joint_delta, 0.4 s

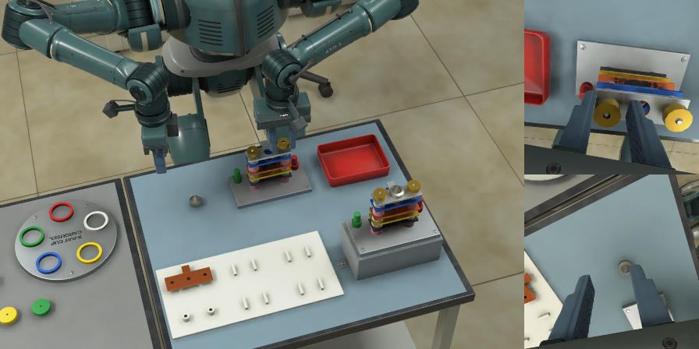R joints 134 48 -125 104 -63 84 -33, 440 -245 161, 1 0 -100, -98 19 -1, 36. L joints 116 15 -105 90 115 -83 65, 442 13 132, 0 0 -100, -9 -100 0, 30. Torso joints 270. Base. Camera 1688 -331 1454, -66 16 -74, 27 96 -3

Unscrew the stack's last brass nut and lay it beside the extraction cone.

L503512501520499503509500 B500500500
